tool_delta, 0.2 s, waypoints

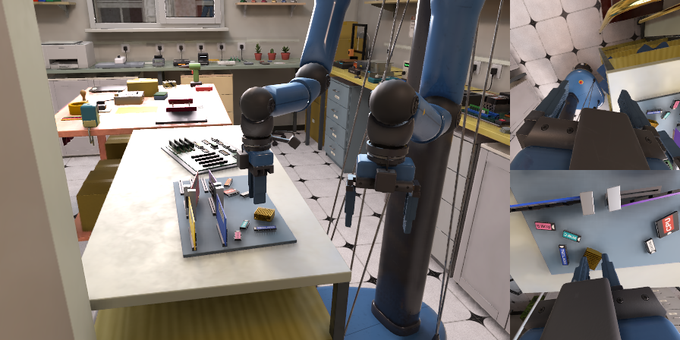R 5 411 878, 0 100 1, -31 -1 95, 26. L 228 363 660, -1 100 -1, -98 -1 22, 94. Base. Camera 477, 0 37 93, 100 0 0

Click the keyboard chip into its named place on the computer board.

R503454504500501514500 L500500500 B500500500
